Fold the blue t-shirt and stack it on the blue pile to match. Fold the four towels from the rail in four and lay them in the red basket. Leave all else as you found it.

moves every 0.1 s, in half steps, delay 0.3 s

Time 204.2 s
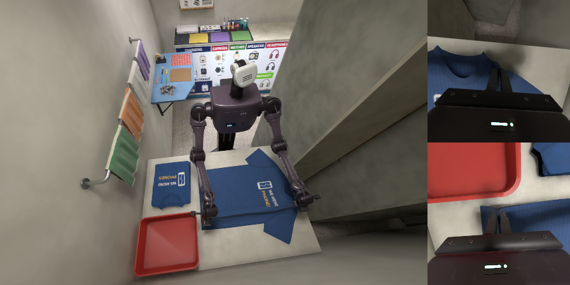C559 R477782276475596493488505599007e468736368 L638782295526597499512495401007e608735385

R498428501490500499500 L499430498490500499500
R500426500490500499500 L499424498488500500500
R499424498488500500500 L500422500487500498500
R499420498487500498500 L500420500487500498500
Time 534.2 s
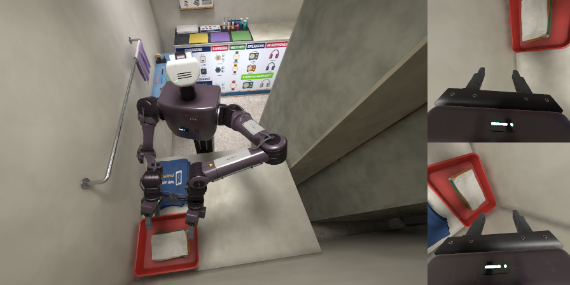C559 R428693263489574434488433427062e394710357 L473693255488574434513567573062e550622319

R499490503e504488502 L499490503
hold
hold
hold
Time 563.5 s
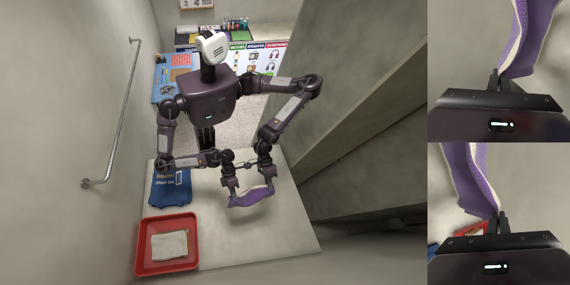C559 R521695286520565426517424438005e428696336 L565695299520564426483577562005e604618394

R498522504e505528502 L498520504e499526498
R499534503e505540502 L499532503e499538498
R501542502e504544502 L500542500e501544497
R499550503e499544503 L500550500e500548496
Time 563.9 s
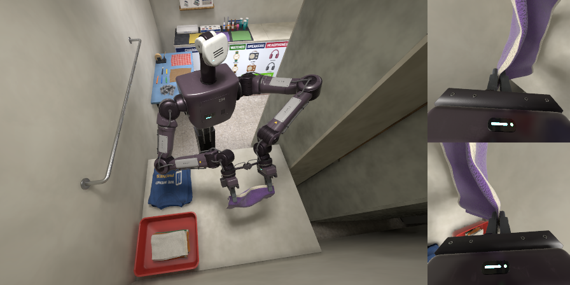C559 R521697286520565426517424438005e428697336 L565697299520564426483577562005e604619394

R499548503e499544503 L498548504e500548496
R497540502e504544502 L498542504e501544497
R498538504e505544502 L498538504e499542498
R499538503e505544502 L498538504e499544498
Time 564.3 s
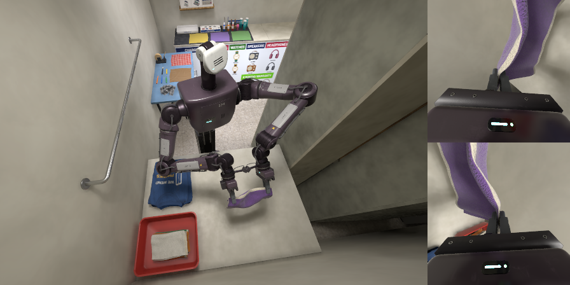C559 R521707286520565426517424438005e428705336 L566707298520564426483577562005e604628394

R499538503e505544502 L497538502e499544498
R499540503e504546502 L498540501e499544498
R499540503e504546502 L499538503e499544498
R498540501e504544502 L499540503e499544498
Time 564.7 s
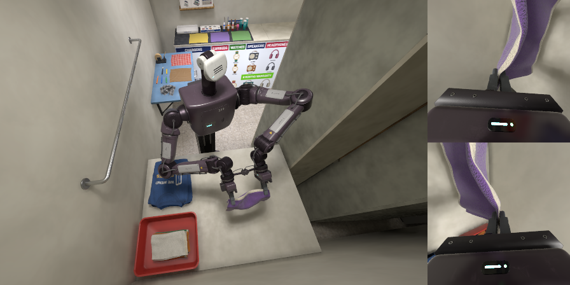C559 R521715286520565426517424438005e428714336 L565715299520564426483577562005e604637394

R499538503e505544502 L499538503e499542498
R499540503e504544502 L499540503e499544498
R499538503e504544502 L499538503e499542498
R497538502e504544502 L498538501e499542498
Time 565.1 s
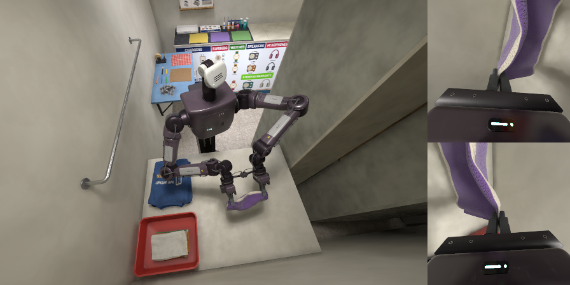C559 R521726286520565426517424438005e428724336 L565726299520564426483577562005e604647394

R498534504e505544502 L497534502e499540498
R499526503e509542500 L497524502e498534501
R499512503e509526500 L499512503e500522500
hold
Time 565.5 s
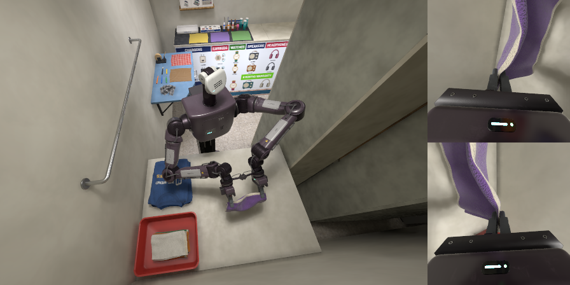C559 R521735286520565426517424438005e428733337 L565735298520564426483577562005e604656394

hold
hold
hold
hold
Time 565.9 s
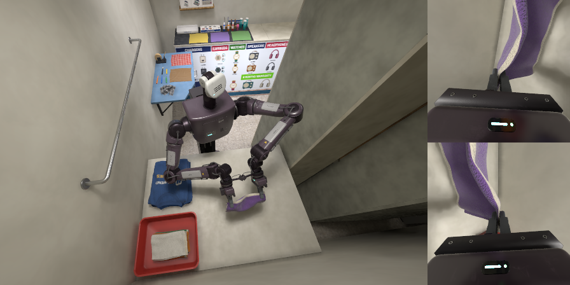C559 R521737286520565426517424438005e429738336 L565737299520564426483577562005e604660395

hold
hold
hold
hold
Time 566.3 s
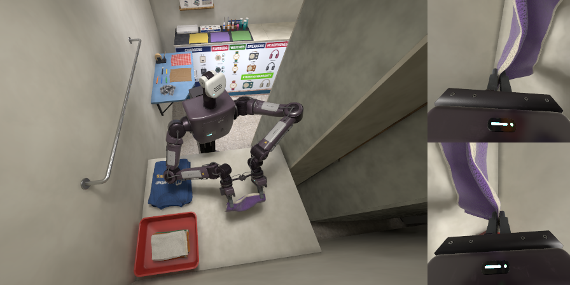C559 R521737286520565426517424438005e428738336 L565737299520564426483577562005e604660394

hold
hold
hold
hold
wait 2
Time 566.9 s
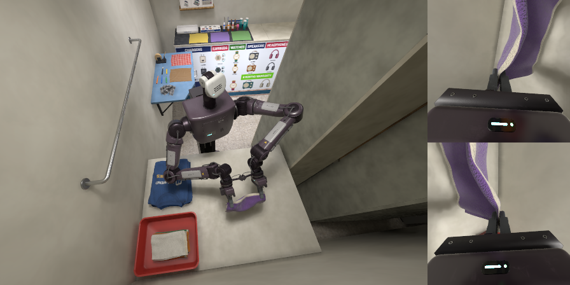C559 R521737286520565426517424438005e428738336 L565737299520564426483577562005e604660394

R490498494500502500500 L491498492500502500500
R480498486500504500500 L481498479500504500500
R469500478500506500500 L471500466500506500500
R461500472498510501500 L465500455500508500500
R455500466498512501500 L459498447498512501500e472502463
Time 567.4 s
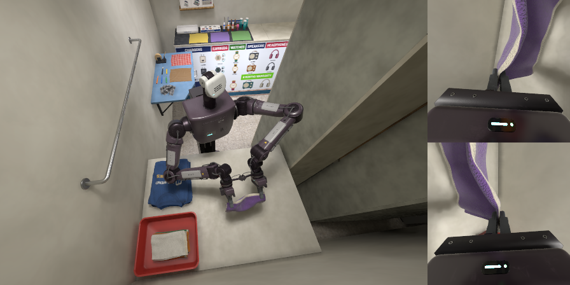C559 R520737286520565426517424438005e428738336 L565737298520564426484577562005e604660394

R453500462500512500500 L456498442498514501500
R452500460500514500500 L457500440500514500500
R451500459500516500500 L456500435500514500500
R454502455498518501500 L459500431498516501500
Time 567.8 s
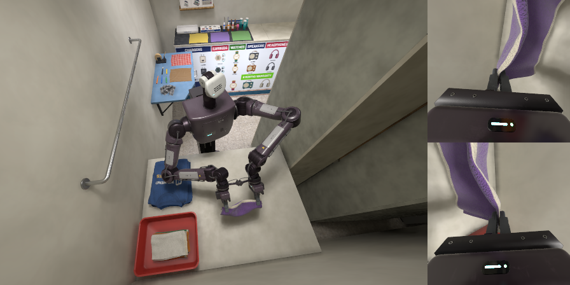C559 R512738279514564425512423437005e424739338 L558738288515564425488577563005e599661387

R458504457498518501500 L460502433498516501500e461516460
R462502457499518498500 L464502433500516500500e458514462
R467502459499518498500 L468502435500518500500e459518464
R473504460500516500500 L473504440498518501500
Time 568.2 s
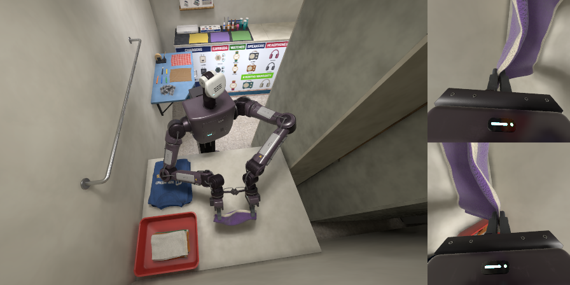C559 R502738269505564424505424436005e421738338 L548738272506564424495577564005e591664378

R479506463500516500500 L477506444498516501500
R486508467500514500500 L485506449500514500500
R490510471498512501500 L488508454499512498500
R493518476497508499500 L492518461499510498500
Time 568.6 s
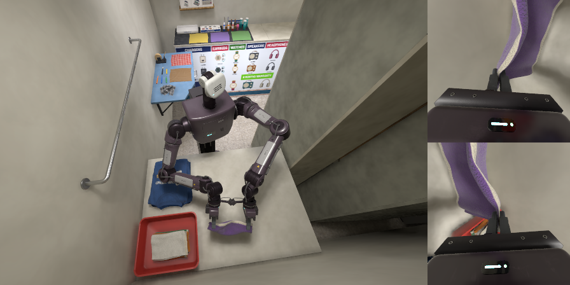C559 R494740259495564424497424436005e421736337 L540739257496564424503577564005e583667370

R495524480499504498500 L494526469500506500500
R499522487 L497524479498504501500
R501518493500502500500 L499520487
R502522503502502499500 L503524501502502499500
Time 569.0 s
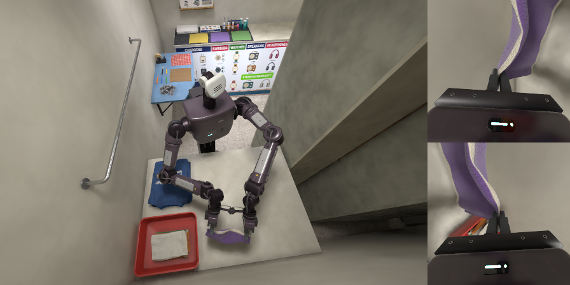C559 R492743252488564424491423437005e422734334 L537742246489565424509576564005e575673364

R503526514503502498500 L503528514503502498500
R503530521 L505530520
R502532524 L505532525502500499500
R504536528503500501500 L505536529e506508503
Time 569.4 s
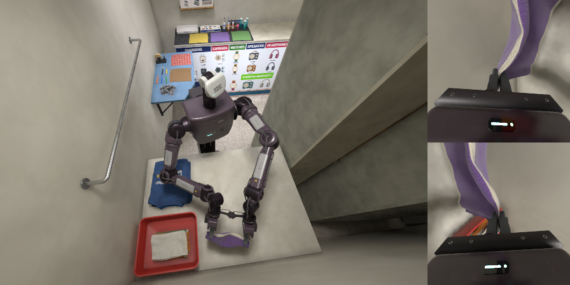C559 R491747249488564425490424436005e424736335 L537747242488564424510577564005e571678362

R505536529 L506536531502500499500e508510502
R507538533502500499500 L505536534502502499500e514516504
R506538536502500499500 L506540536503502498500e512516505
R507540537 L507540537e514518504
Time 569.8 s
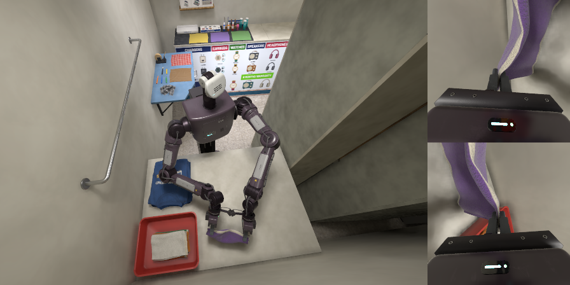C559 R492756254488566426490425435005e422737337 L537756247488566426510575565005e573680363

R507540537502502499500 L506540540502500499500e516516507
R506540540 L507542542503500501500e516516507
R506540543504500500500 L507540542
R507538544 L508538543502500499500
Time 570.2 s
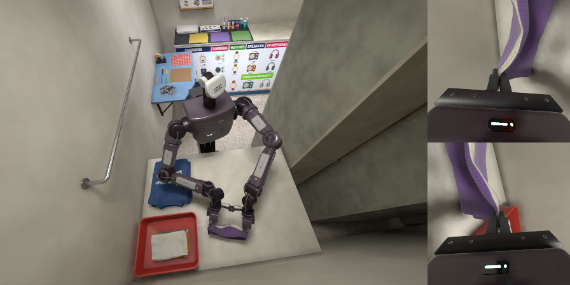C559 R493765261488567427489426434005e419737338 L539765254488567427511574566005e578682365

R509540545 L507540544
R508538543502500499500 L507540544502500499500e522530515
R507538544 L507538544e523532517
R508536546502500499500 L507536544502502499500
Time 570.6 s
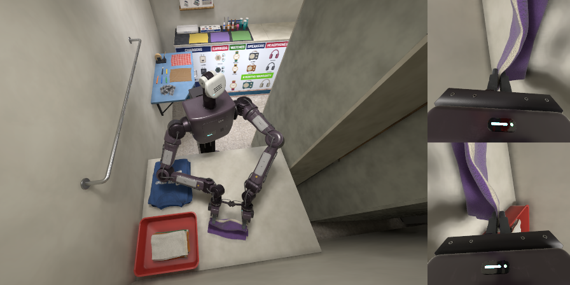C559 R495775270488569428489427432005e417737338 L540774262488568428511573568005e582685367

R507534544 L507536544
R506534543 L507536544e519524517
R507532542 L507532542e522532522
R507530542 L506530540
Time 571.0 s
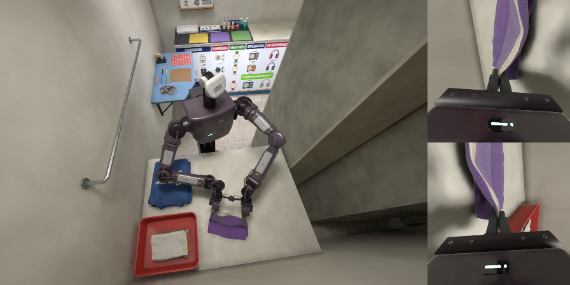C559 R496783279488569429489428432005e417735337 L542783272488569429512572568005e588690371

R506528540 L506528538
R505526536 L505526536
R505524534 L505524534e515520519
R507522533 L504522532e514532520
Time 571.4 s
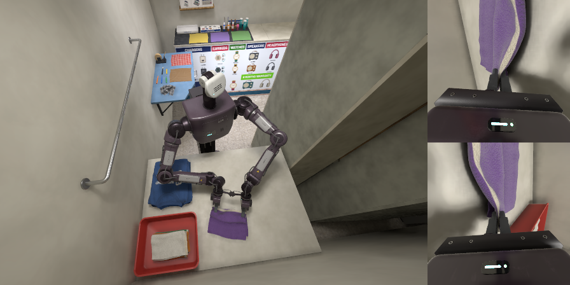C559 R498791288488569429489428432005e419733335 L543791281488569429512572568005e592695375

R505518529 L505518529
R502510520 L503508517500500500500
hold
L498500501
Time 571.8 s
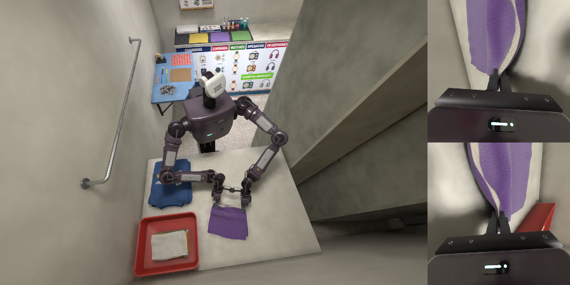C559 R499797295488569429489428432005e422733333 L544797288488570429512572568005e596700380

hold
hold
hold
hold
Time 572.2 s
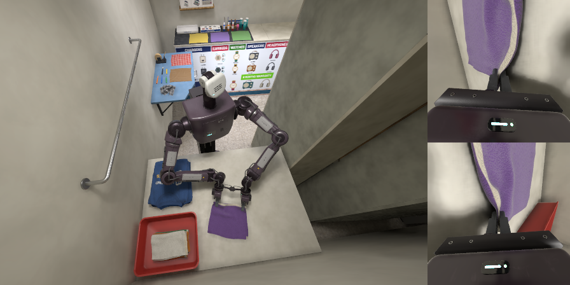C559 R499798297488569429489428432005e423733333 L545798290488569429512572568005e597701381

R502498503 L501498502
hold
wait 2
R500498509502500499500 L501498511502500499500
R502498515504500500510 L503500517504500500510
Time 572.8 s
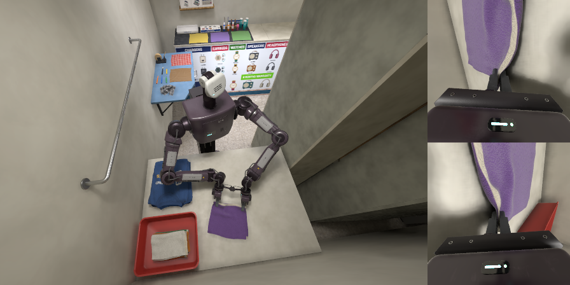C559 R500798298488569429489428432005e423733333 L545798290488569429512572568005e597701381

R501498513503500501509 L501500513503500501509
R499498507500500500521 L498496505500500500521
R499496503502500499500 L499496503502500499500
R500494504503500498500 L500494504503500498500
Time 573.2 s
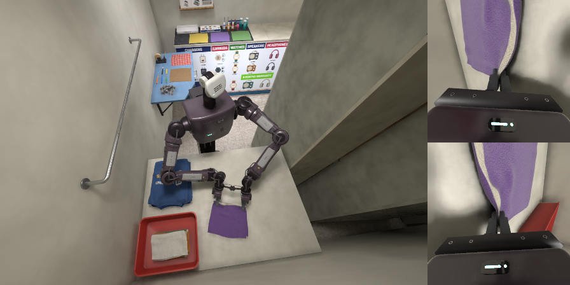C559 R500798299488571430489429430005e423733333 L545798292488571430511571570005e597700381

R499496507505500497500 L499494507506500499500
R500496512504496495500 L501496511506500499500
R503496517508494493500 L503496514508500498500
R503494521511494491500 L504494519511500499500
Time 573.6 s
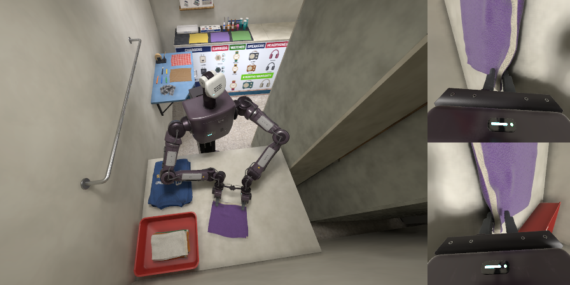C559 R500798300489572431488431429026e422734334 L545798293489572431512570571024e598699382

R502494524513494490500 L501492522515500498500
R503494526515494489500 L503494526519500496500
R504492528517496490500 L503492526520500495500
R504486523520496491528 L502486524521500497528
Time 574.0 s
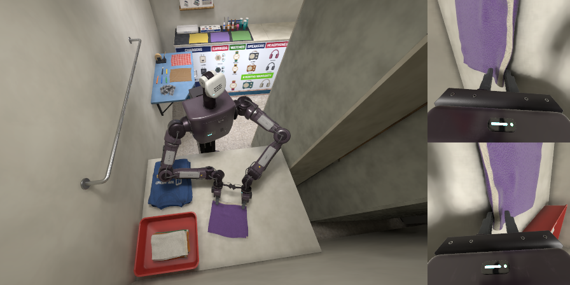C559 R501797303496577437488437424026e418737339 L546797296489577437512564576026e599698382

R501478511518494495500 L502478520520494498500
R497472499514490497500 L502470515515490498500
R500468491512488498500 L501468513515488498500
R499468489513486499500 L502468512515486498500
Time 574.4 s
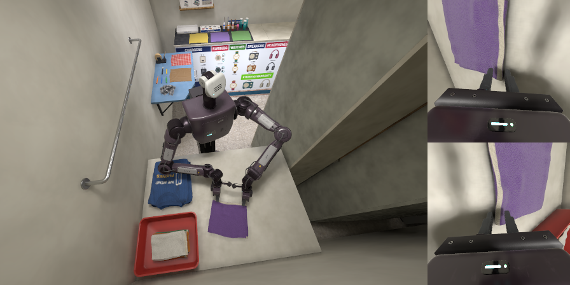C559 R502795308503585447487448416026e413746354 L547795300491585448514553584026e598694381

R498472485513484502500 L500474509513484499500e483482482
R499480482511484503500 L498482505512482500500
R501484474508482507500 L498484501511478503500
R502484467508480509500 L496486500511476503500
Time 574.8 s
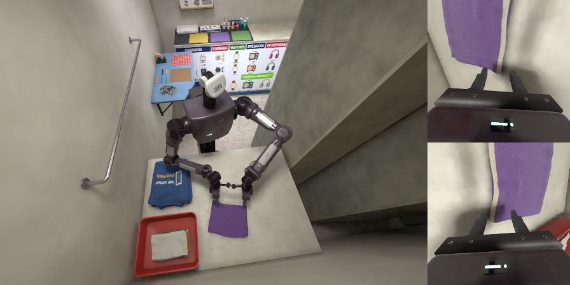C559 R501788306510591459496459409054e418754371 L547788304497591459505541591054e597690379

R502484460508478509500 L495486498509476504500
R503484457507476508500 L492486498509476504500
R502486455508476509500 L492486498509474504500
R502488451508476509500 L489488497509474504500
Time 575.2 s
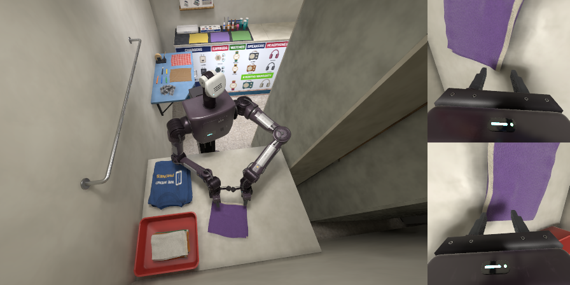C559 R502785299510594467512466407054e430758376 L547785303502594466488534593054e594688376

R501490449508474509500 L489490497509474504500
R501490449508474509500 L488490495509474504500
R503492452508476509500 L487494498511474503500
R501494458506474510500 L487496501511472503500
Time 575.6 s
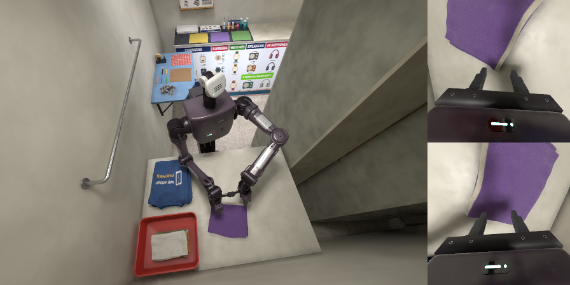C559 R502782290509596474529473408054e443758372 L545782303504596473471527592054e589689372

R501496461503472510500 L486498503507472505500
R504498466502472508500 L486498503504472507500
R507498468501472506500 L485500502501472506500
R507500468499472507500 L483500503499472507500e486508492
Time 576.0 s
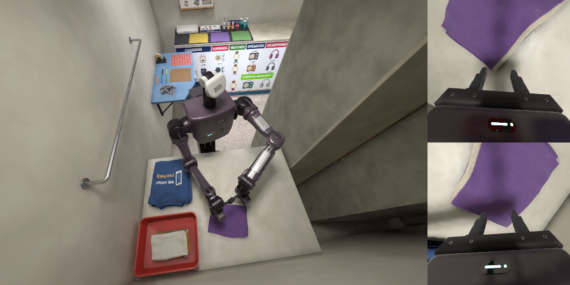C559 R503781278506598482552482416054e453754362 L542781301506598482449518584054e583690368

R510502469499474507500 L482502501499470507500e487506493
R513502470498474505500 L482504501499472507500
R514504472498472505500 L480506502499472507500
R515506473501472506500 L481506504501472506500
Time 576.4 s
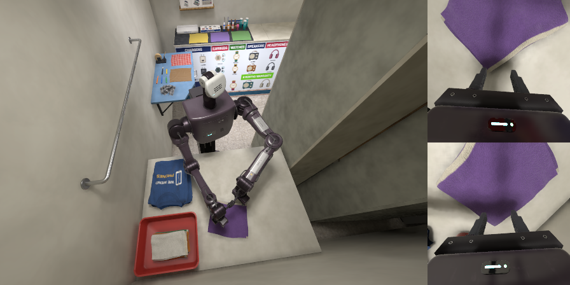C559 R504782270503599485570487430054e457750355 L539781301504599485431514571054e581692367

R516506475501474506500 L482506501501474506500
R518506479498474505500 L482508501501474506500
R517508481498474505500 L480510502498474505500
R517508481500476504500 L480510502498476505500
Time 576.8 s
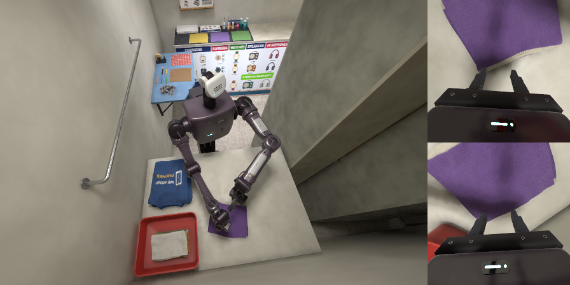C559 R508783263502599486583491446054e460746348 L534783301502599486417509554054e578694366

R518510483500478504500 L481510504501478506500
R517510486498478505500 L480510502501478506500
R515510487498478505500 L480512502500478504500
R516510488500480504500 L482512501500480504500
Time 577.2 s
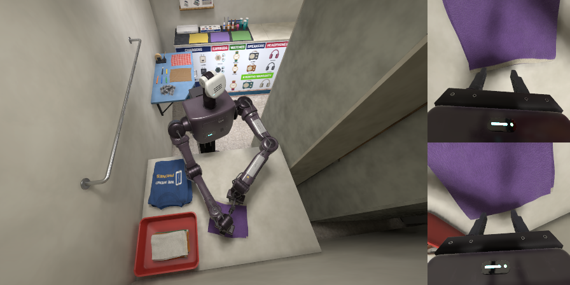C559 R512786258500599486593495463054e462741342 L530786301500599486407505537054e576698365

R516510491500482504500 L485510502498482505500
R515510494499484503500 L486510503500484504500
R509504500501490502500 L490506503499490503500
R504498502500496500500
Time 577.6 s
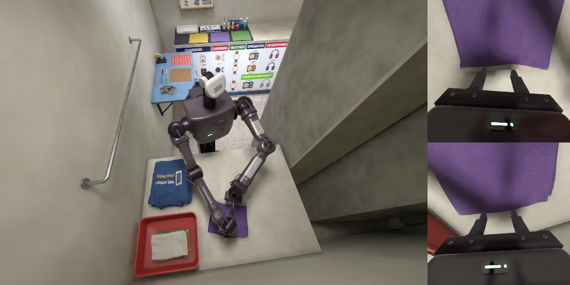C559 R515789255498599487598499478054e465735337 L526788301499599487402501522054e573701365

hold
R498498504 L500498504500500500500
hold
hold
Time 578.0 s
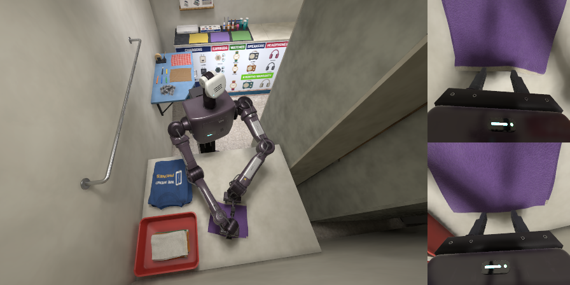C559 R517790254498599487599500485054e466732335 L524790301498599486401500516054e572703365

R499510503e508494498 L497510499
R499520503500498500500 L496520498502498499500
R499524503 L496524498
R498522501502498499500 L495524496500498500500
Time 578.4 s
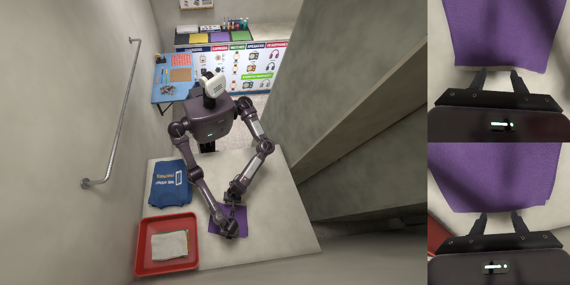C559 R517790254498599486599500485054e466732335 L524790301498599486401500515054e572703365

R499522503502498499500 L496524498500498500500
R499520503500498500500 L496522498502498499500
R499514503500498500500 L497516499
R499510503 L499510503
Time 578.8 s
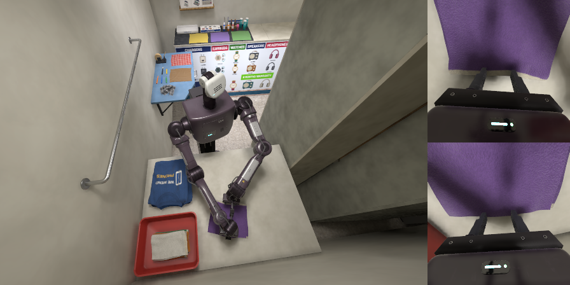C559 R517796253498599488599500486054e467731335 L523796299498599487401500514054e569705364

R500508504 L500508504
R500506504 L502510503
R500508504 L501510502
R498508505 L501510502
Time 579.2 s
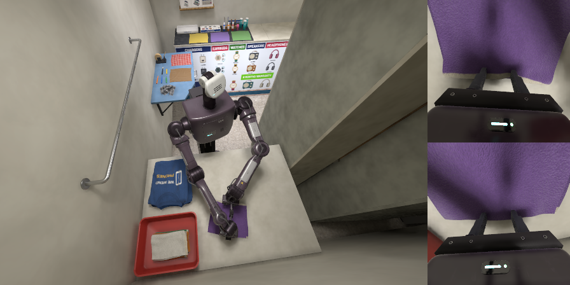C559 R517800253499599488599500487054e467730334 L523799299499599488401500513054e566707364

R498508505
hold
hold
R498508505500500500492 L502508503500500500492
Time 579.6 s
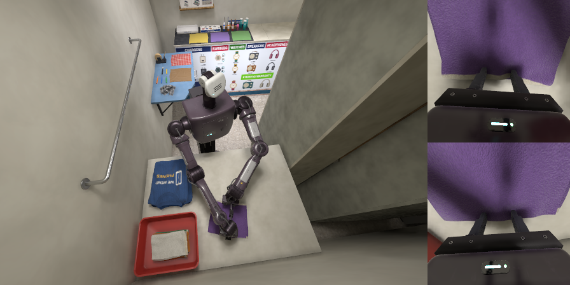C559 R517800253499599487599500487054e467729333 L522800299499599488401500513054e565708364

hold
hold
R498508505503500501500
hold
